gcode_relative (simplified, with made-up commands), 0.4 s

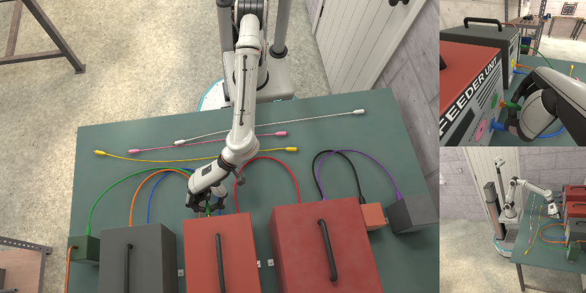R 705 -260 902, 52 -4 -85, -8 -100 0, 1, tips 24 50 154, 26 81 156, 9 64 89, -15 61 79, -31 60 72. Base. Camera 963 -173 2021, -40 -1 -92, 13 99 -7

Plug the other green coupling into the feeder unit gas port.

G91 G1 X16.2 Y-0.5 Z0.1 A0.0 B-0.3 C-0.4 S0.0
